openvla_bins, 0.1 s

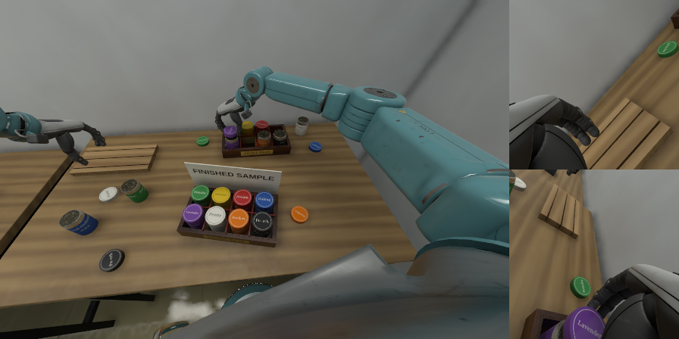R -92 -148 638, -2 60 80, -91 -34 23, 48, tips 15 14 124, 21 78 125, 4 78 125. L -500 -56 521, 0 62 78, -4 78 -62, 65, tips 15 -7 125, 22 -87 125, 4 -86 125. Base. Head -20 51. Camera 516, 0 -62 -78

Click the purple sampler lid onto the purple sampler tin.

128 130 130 128 128 128 89 128 128 128 128 128 128 128 128 128 128 128 128 128 128 128 172 128 128 128 128 128 128 128 128 128 128 128 128 128 128
